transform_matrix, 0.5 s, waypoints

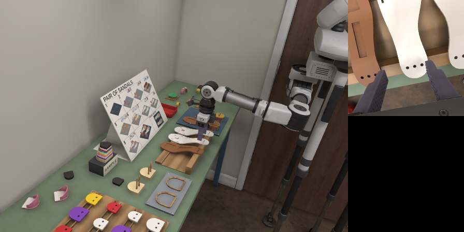R 609 382 86, -1 0 -100, 0 -100 0, 57. Base. Camera 373 1486 761, 29 -83 -47, -92 -38 11
matrix: 1.000 -0.004 -0.011 0.609 -0.004 -1.000 -0.005 0.382 -0.011 0.005 -1.000 0.086; gripper: 0.057
base: 0.000 0.000 0.000

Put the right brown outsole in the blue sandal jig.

matrix: 1.000 -0.004 -0.009 0.609 -0.004 -1.000 0.002 0.452 -0.009 -0.002 -1.000 0.079
